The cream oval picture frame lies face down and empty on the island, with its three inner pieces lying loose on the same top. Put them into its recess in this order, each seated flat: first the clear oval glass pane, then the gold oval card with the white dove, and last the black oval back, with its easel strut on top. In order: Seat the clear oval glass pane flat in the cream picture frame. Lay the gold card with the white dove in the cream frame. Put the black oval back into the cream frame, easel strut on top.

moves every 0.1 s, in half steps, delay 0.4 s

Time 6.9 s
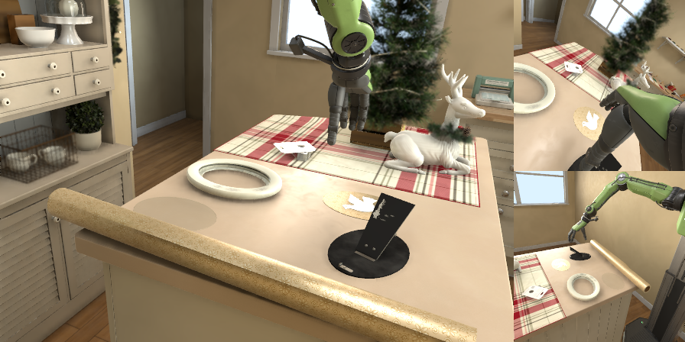C522 R542558448500600500540500591096t515488623i521606624m504606625r487607622e499460386

hold
Rm500498500
Ri498500500m500481499r500489501
Ri496500500m500456485r500458494
Ri495500500m502445462r502437467
Rm502458456r503449447
Ri498500500m502482469r502477457
Rr501496479
Rm500499494r500499493
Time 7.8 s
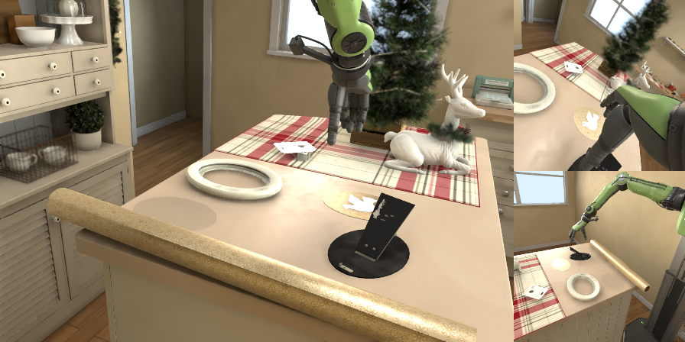C522 R542558448500600500540500591086t515488623i518605624m504573618r487578620e499460386

Rt500501500i500499500m500500495r500500495
R495498490508500500500t500505501i500496501
R486498477523498498500t500506501i500495501
R475502472534498497500t500507502i500493502
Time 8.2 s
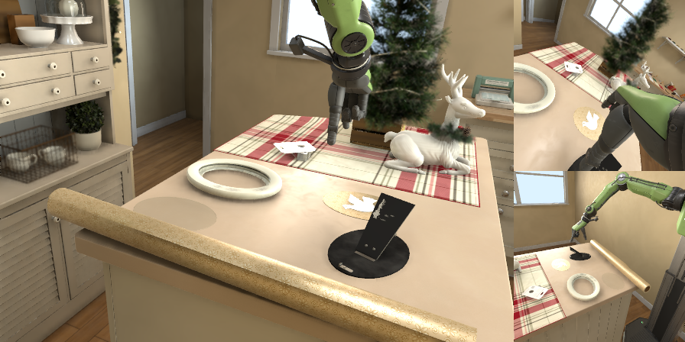C522 R542558448500600500540500591072t515488623i516605624m506544579r490540571e499460386

R468506480537496496500t500502501i500497501
R464510496537498494500t500501500
R461516514538500492500
R459520528535502487500
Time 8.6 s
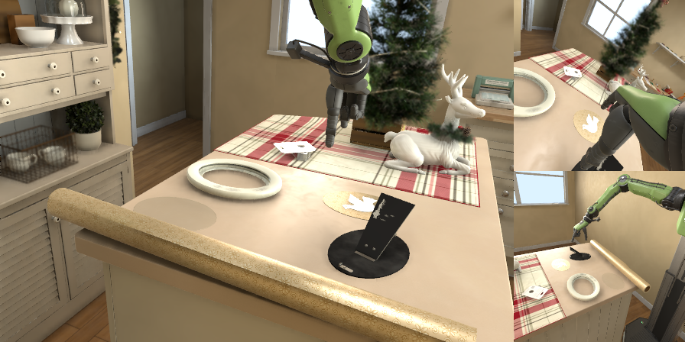C522 R539558446501599514540487591063t515494624i516600625m506544574r490540566e498466371

R458526538534506485500i499501500
R461532543530508482500
R461538549524510480500
R463542556516512480500
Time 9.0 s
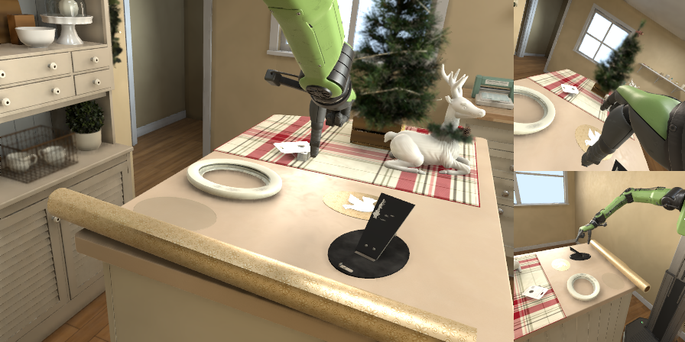C522 R532560447505593536538465585061t515495625i516598626m506544574r490540566e495482356

R464544560508514479500
R464544560498512479500
R464544560491510479500
R467542557485508479500
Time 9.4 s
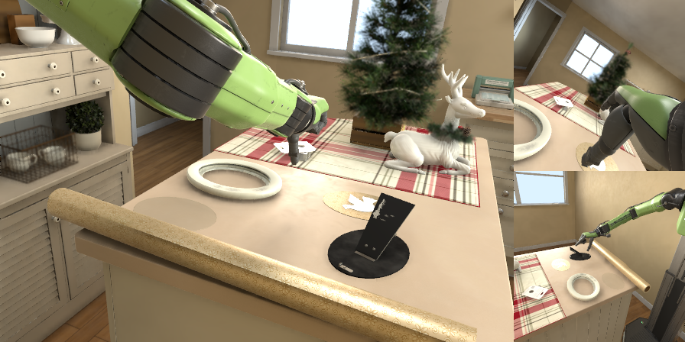C522 R525566457520583553537444574062t515495624i515600626m506544574r490540566e483513349

R468540553479504479500
R467538549473502480500
R468536547470498481500
R468532545468494480500
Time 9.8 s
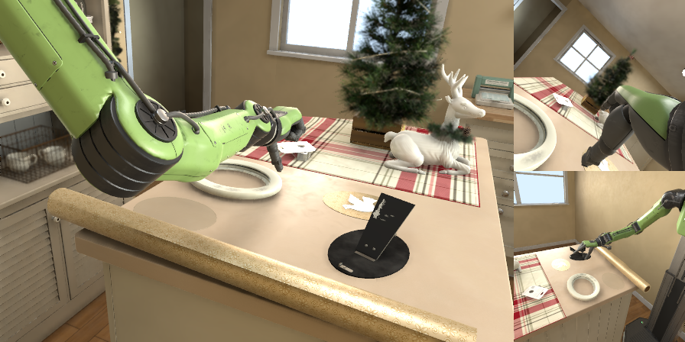C522 R518575470536579549534440572062t515495624i515599626m506544574r490540566e468538359

R470530539468492482500
R469526535467490484500
R470524531467488484500
R471524529466486486500
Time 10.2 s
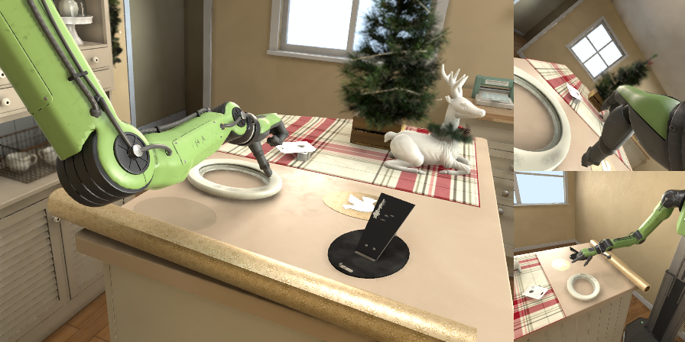C522 R512583481549581531525453585062t515495624i515599626m506544574r490540566e454552378

R471522527468484487500
R472520525468482489500
R470516525468482489500
R473516523474482490500
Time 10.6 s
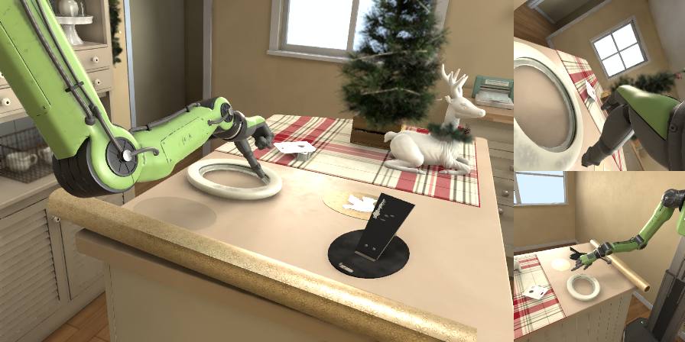C522 R507588486556581518515470594062t515495624i515599626m506544574r490540566e449554386

R478522519479484494500
R487528511487490496500
R495532505494496500500
R498526501
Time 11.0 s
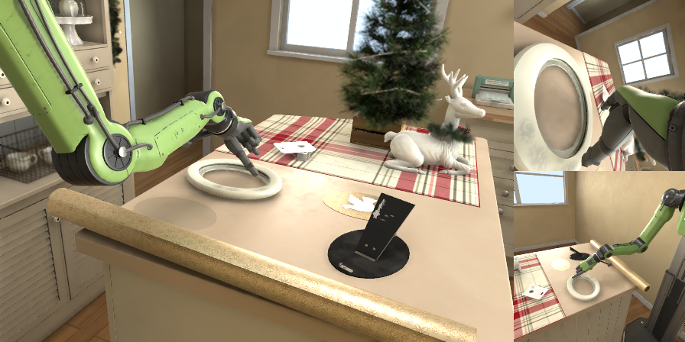C522 R501592491561579507500491600062t515495624i515599626m506544574r490540566e444556396

hold
R498502499
hold
hold
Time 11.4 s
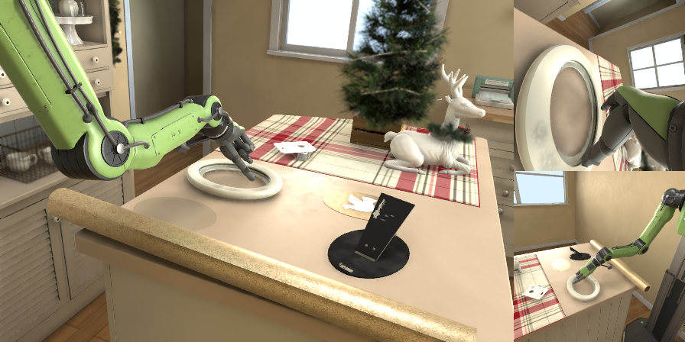C522 R499598493562579504494500600062t515495624i515599626m506544574r490540566e441556402

R500504500
R498514499
R498520499
R501522498500500500500
R509516498
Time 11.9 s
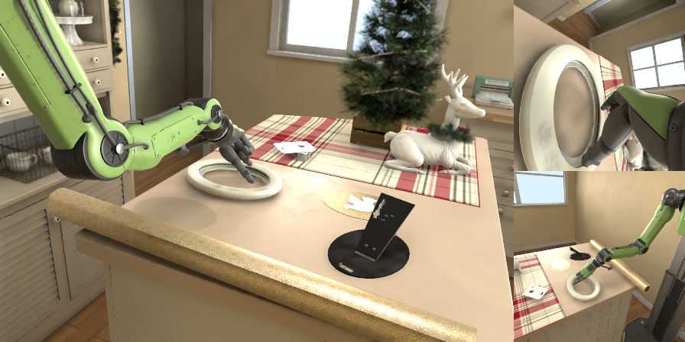C522 R499599493562579504494499600062t515495624i515599626m506544574r490540566e441556401

R518510497501500498500
R523504498501502496500
R525502499
R526500503500504500500
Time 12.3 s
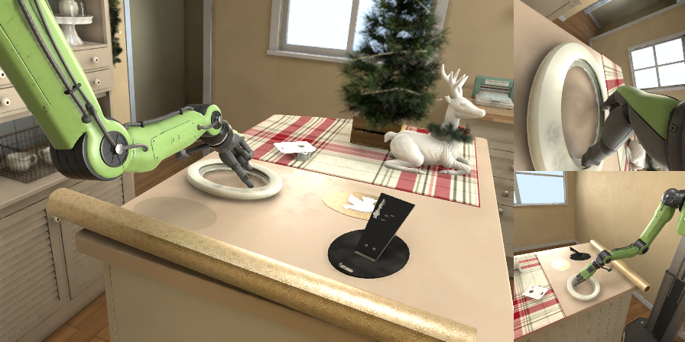C522 R499602493562579504494499600062t515495624i515599626m506544574r490540566e441556402

R525498507499506502500t499502501
R526498510499508504500t499509502i500494502m500500498r500500498
R526500510499508504500t500516502i500487503m500500497r500500497
R527500508501508502500t501522501i501479503m500500497r500500497
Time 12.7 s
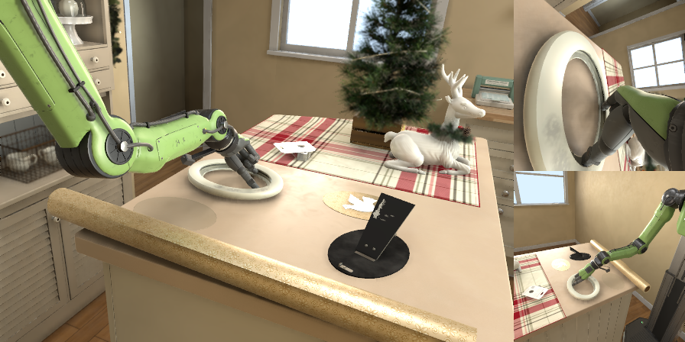C522 R503604492563578504495499600061t516495624i515599626m506544574r490540566e443555402

R525500507501506502500t501518500i501483501m500500497r500500497
R519500505499506502500t500484498i500514497m500500502r500500502
R510500503i499522496m500500502
R502496501i499525495m500500504
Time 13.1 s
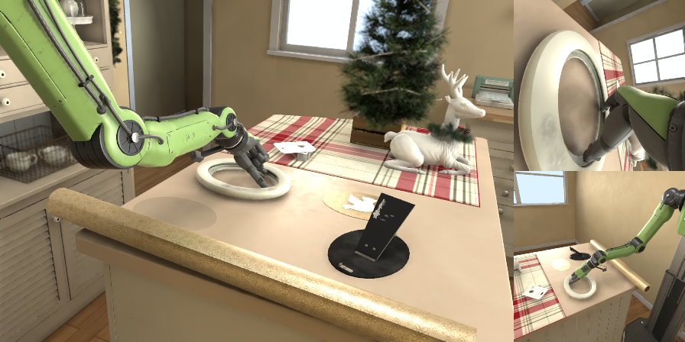C522 R508603494561579500500500600051t515503626i515593627m506544573r490540565e446553406

R494490500500500500500i500511497m500500502
R491476502t500495499
R493458502i500500499
R496460501t500499500i500496501
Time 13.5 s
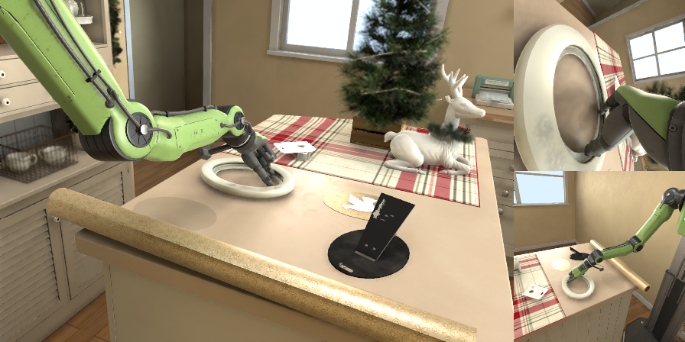C522 R512603495560580499503499600051t515502626i515593627m506544573r490540565e449551409

R498480499t500501500i500496501
hold
Ri500498501
Rt500499500i500500501
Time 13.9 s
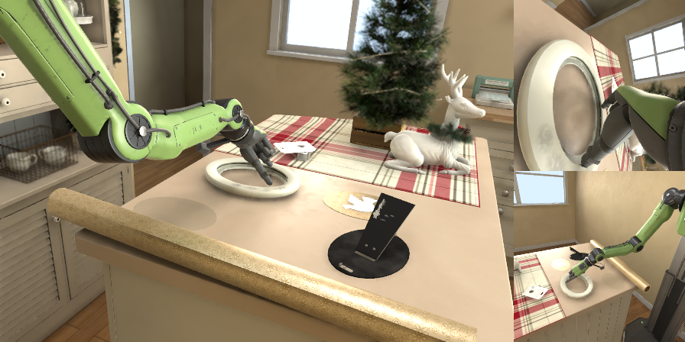C522 R511598495560580499503499600065t515494625i515604624m506544574r490540566e448551408

R498492491503504503500t500493498i500506498
R492480477510512507500
R483478458517520513500
R475486443518524518500
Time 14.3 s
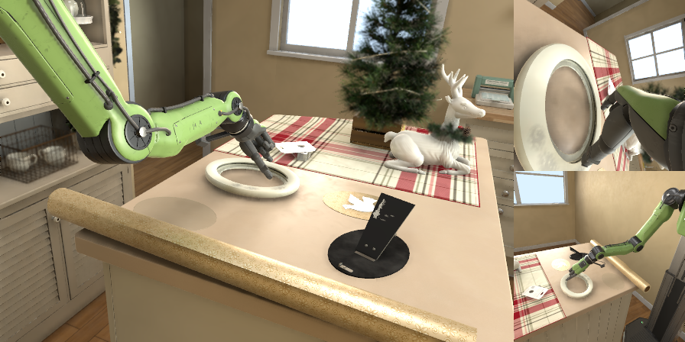C522 R511596495560580498504499600062t515495625i515600625m506544574r490540566e448551408

R467496434515526521500
R462502431512526522500
R455508431512526524500
R455510431512526524500
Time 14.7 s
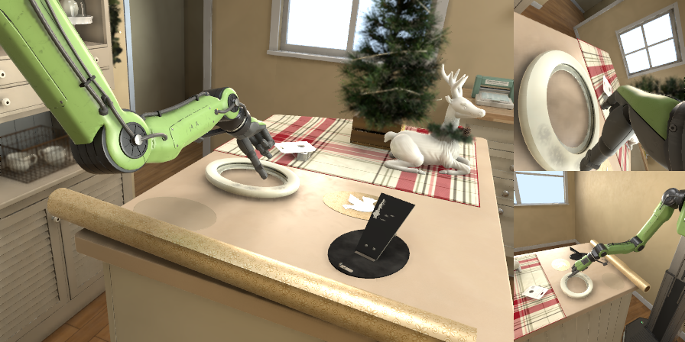C522 R508593489554584500514491599070t515488623i515601625m506544574r490540566e448553402

R455508433512526524500
R454506435512526524500
R456506435512526524500
R456506435510526524500
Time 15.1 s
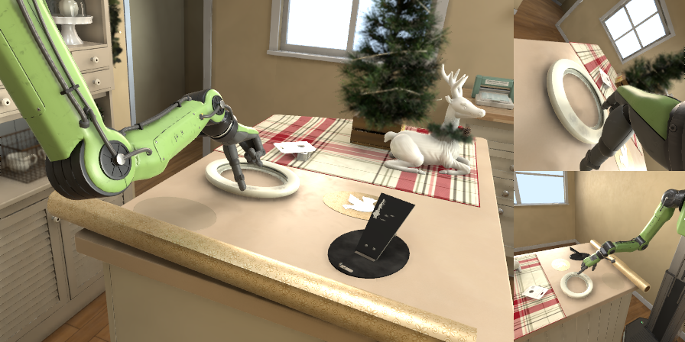C522 R499594475539592499534486593070t515488623i515601625m506544574r490540566e446555386

R457508434507528525500
R454510435505528524500
R457512434505528524500
R459514434504528522500
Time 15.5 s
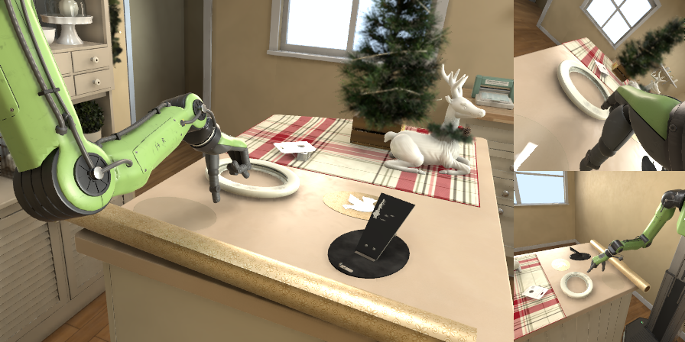C522 R489595461523597502553486584070t515488623i515601625m506544574r490540566e444555371

R465514442503524520500
R471516454502520515500
R480520476501512511500
R490528493502504507500
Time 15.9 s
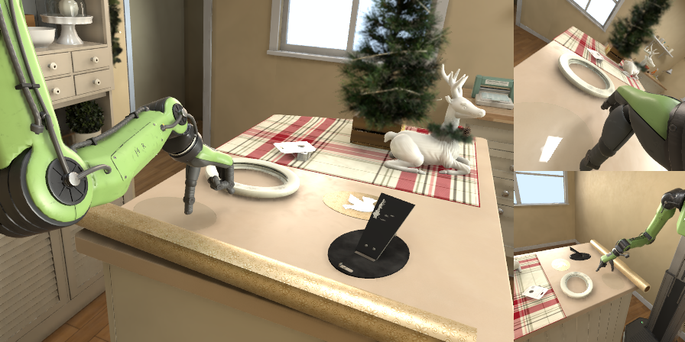C522 R480597447507600504570493571070t515488623i515601625m506544574r490540566e442552357

R495526503
R499514502502500501500
R499502502
hold
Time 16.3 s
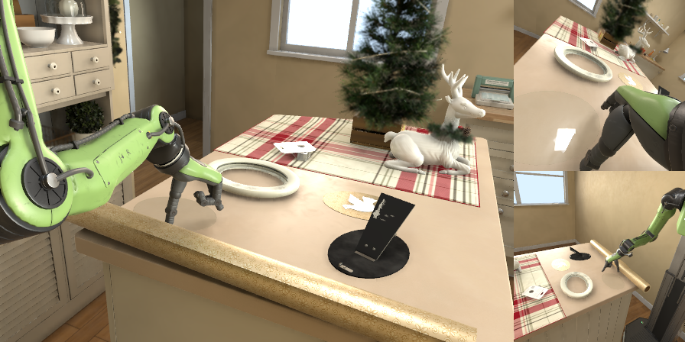C522 R474602439497600505579499562070t515488623i515601625m506544574r490540566e439549349

R500500500500500500500
R500500500
hold
hold
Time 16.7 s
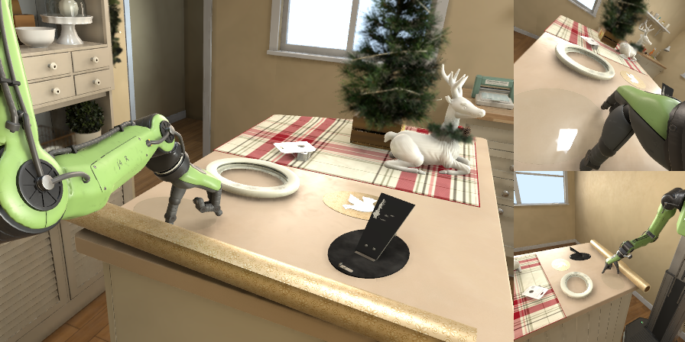C522 R474604440496600506579499562070t515488623i515601625m506544574r490540566e439549349

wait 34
R500504500
R500510500
hold
R500506500
R500506500
R498506499
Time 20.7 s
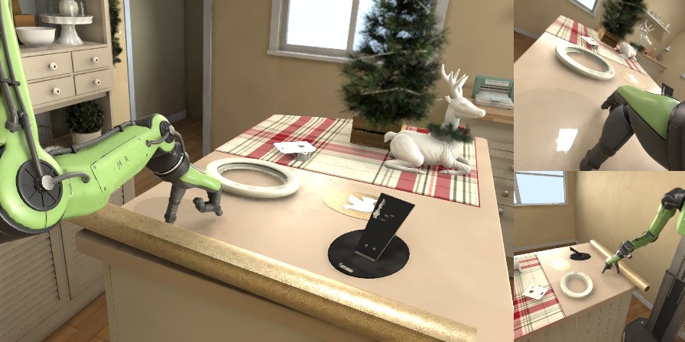C522 R474604440496600506579499562070t515488623i515602625m506544574r490540566e439549349

R500506500
R500508500500500500500
Ri500504499
hold
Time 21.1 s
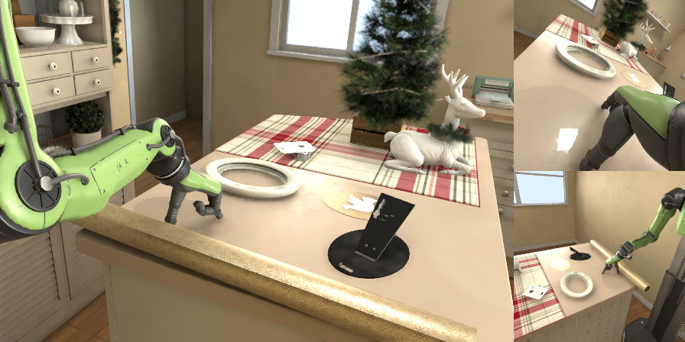C522 R474606440496600506579499562070t515488623i515602625m506544574r490540566e438550349

Ri501504498
hold
hold
Ri500501500
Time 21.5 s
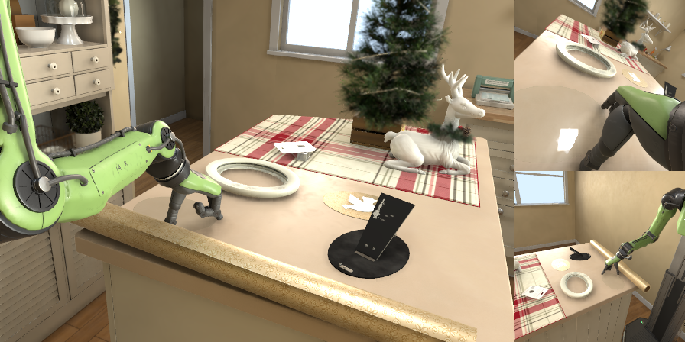C522 R474606440496600507579499562071t515487623i515603624m506544574r490540566e438550350

Rt502500500
Ri500499501
Rt503500500i500498501
Rt504501500
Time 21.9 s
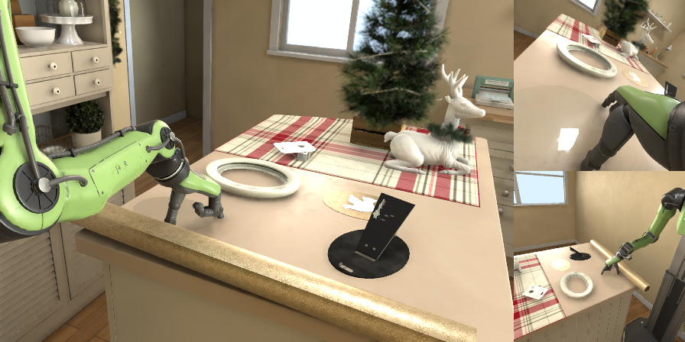C522 R474606440496600506579500562073t514488623i516607623m506544574r490540566e437550350

R507506498502502501500t504503501i500497501
R506508500t505504501
R502508507504502501500
R499508516506502502500t507503501i500497501
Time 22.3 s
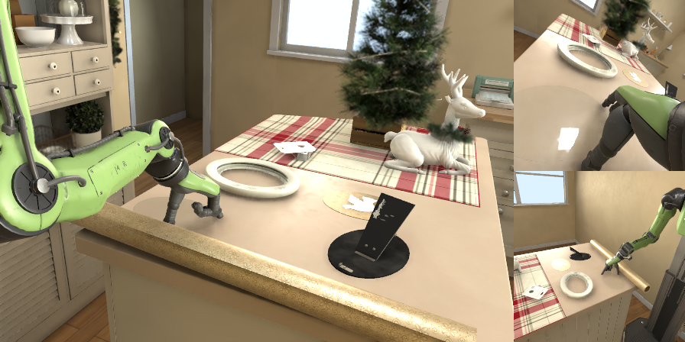C522 R473606440495600506579500562073t513488622i515608623m506544574r490540566e437550350

R497508526509504505500t510503501
R496508534513508506500t511503501
R495508538516510509500t512503501i501497501
R495508540516512509500t512503501
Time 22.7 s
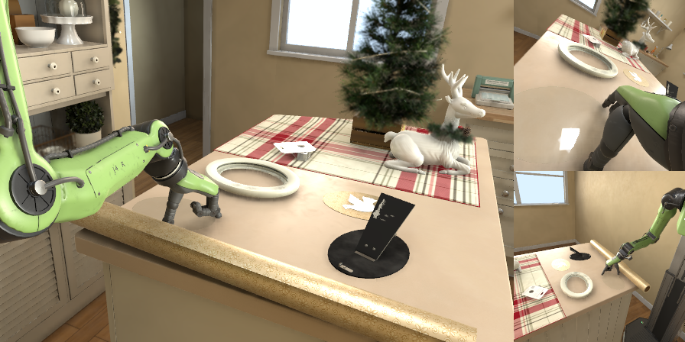C522 R472606441494600507579500562072t510489622i515607623m506544574r490540566e436551351

R494510542518512509500t512503501i501497501
R494510542520512510500t509503501i501496501
R492510541520512510500i502495501
R492508541520510510500t502504501i502494502
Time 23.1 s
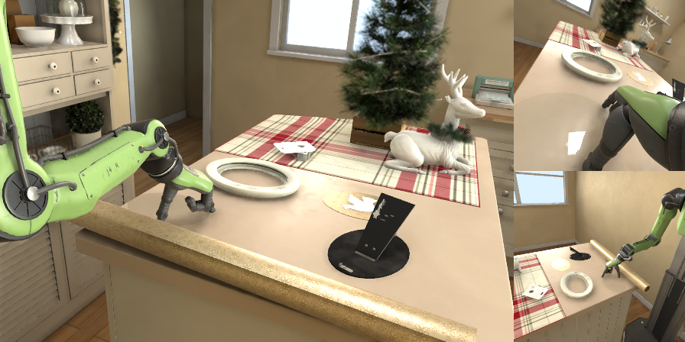C522 R468606448489598515582500558072t513488622i515605624m506544574r490540566e432554355

R487510544518510511500i502493502
R485510546518510511500t499503500i501493502
R487510546520510512500t498503500i501492502
R487510546520510512500t497502500i500491502
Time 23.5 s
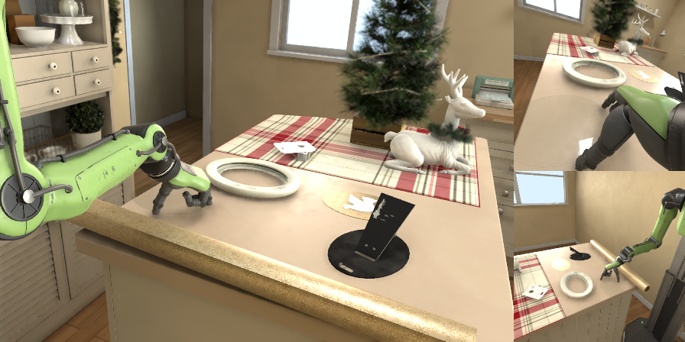C522 R466606457484595529586499551071t523488623i515604623m506544574r490540566e429556360

R484512548521510514500t496502501i500491502
R486512548521510512500t496503501i499491502
R487512544521510512500t495503501
R489514538518508511500t495504501
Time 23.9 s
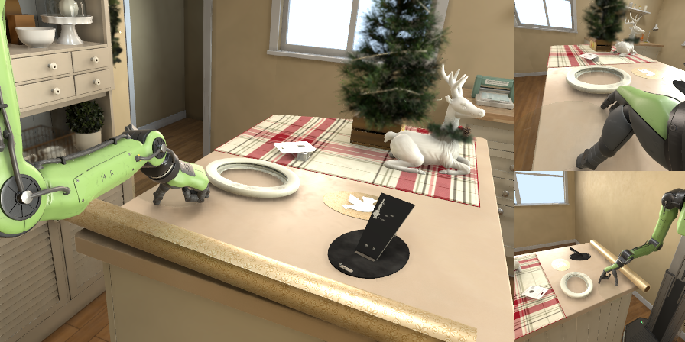C522 R463606466480588543589498545067t522490622i516601625m506544574r490540566e425558365

R491512524510504507500
Rt495503500
R498504499
R501494496
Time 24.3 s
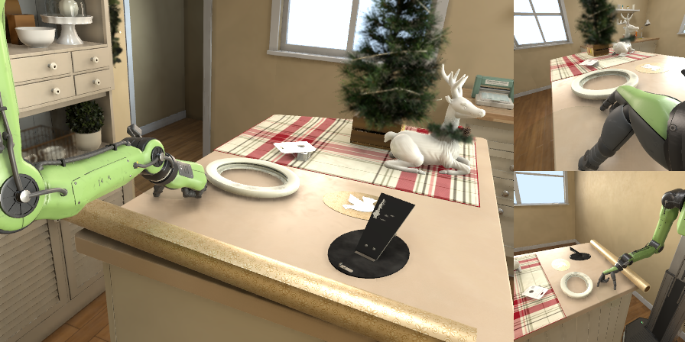C522 R461606475477578558592498538066t518489623i516597626m506544574r490540566e422560370

R502480494t496503500i499495501
R502472494500500500500t498501500
R501478496t501498500i500509498
R501492498500500500500t502496500i500513497
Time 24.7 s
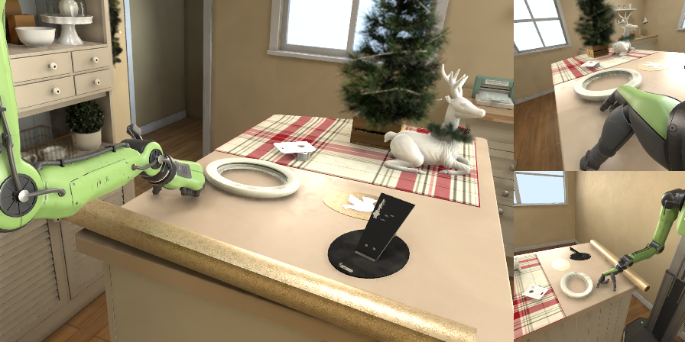C522 R460606477477576561593499537064t516491623i516595626m506544574r490540566e421560371

Rt502496500i500512497
hold
hold
Ri500501500
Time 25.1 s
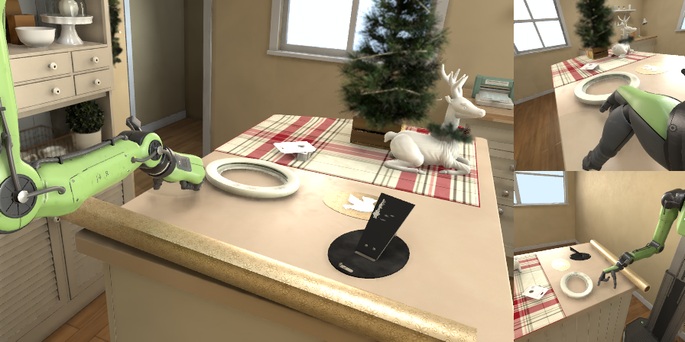C522 R461602476477576560593499537064t513491623i515596626m506544574r490540566e421560370

R500498500
hold
hold
hold
hold
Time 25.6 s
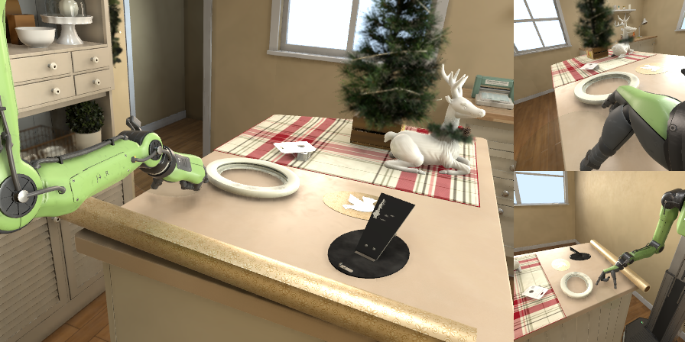C522 R461602476477576560593499537072t515488623i515605624m506544574r490540566e421560369

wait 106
R500496500
R500494500e500494500
hold
hold
hold
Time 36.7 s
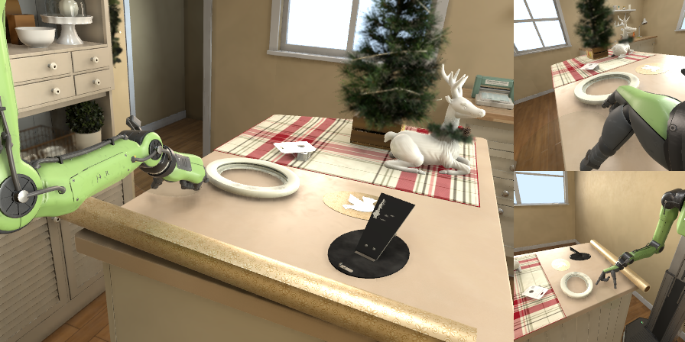C522 R461602477477576560593499537072t515488623i515606624m506544574r490540566e421560369

hold
hold
hold
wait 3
R491488510499490489500t500512502i500494502
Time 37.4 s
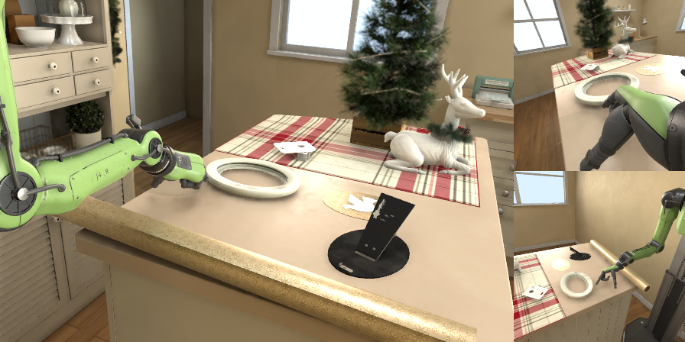C522 R461601477477576560593499537072t515488623i515606624m506544574r490540566e421559369

R479478521497482480500t500516501i500489502
R471476523495476476500t500516497i500488501
R468484518493474473500t500512491i500489497
R467490513491474473500t501513483i500490491
R468494512489474472500i501487483
R470494512489476472500t500507499i501490498m500500499
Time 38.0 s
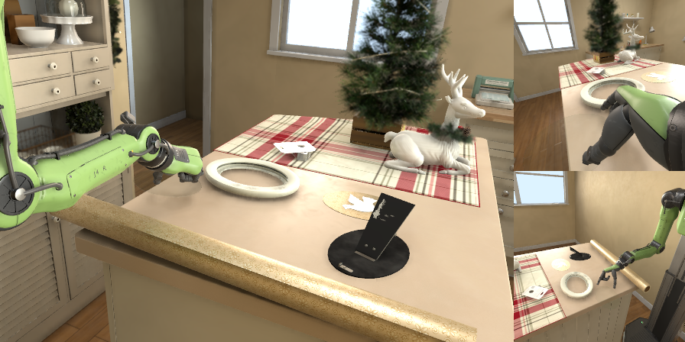C522 R458598479479579557589491545055t515500624i515597626m506544574r490540566e420559371

R471494515491476473500t500501498i500500497m501500500
R470494516491476473500t500502499i500498499m500500499
R472492517491476473500t500511494i501487492m500500498r500500498
R474494518489476472500t500499498i500500496m499500500r500500501
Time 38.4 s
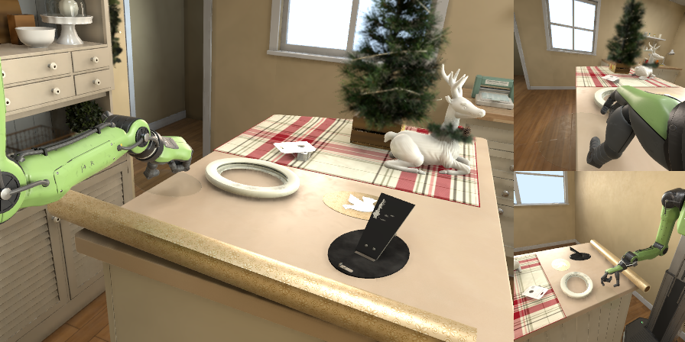C522 R452596481486586548576478561032t516515608i516580613m506544574r490540566e414560374

R473498515489476472500t500503498i500498497r500501500
R471510508487476473500t500493500i500507497m500500502r500500501
R468522501486476477500
R471530494485480481500
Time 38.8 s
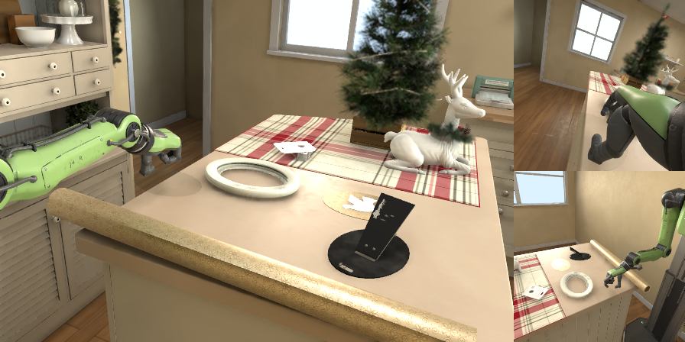C522 R447595485498592540557468576020t516522607i516572610m506544573r490540565e407560378

R474530488485484487500
R484520491490490493500
hold
hold
